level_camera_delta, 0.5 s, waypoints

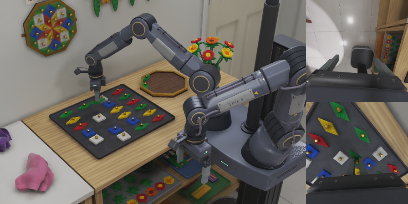R -268 1108 1714, 0 100 1, -2 -1 100, 11. L 126 910 993, 0 100 0, -59 0 81, 110. Base. Camera 1189, 0 55 83, 100 0 0

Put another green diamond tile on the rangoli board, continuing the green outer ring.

R670492609499568499497 L500500500500500500500 B500500500
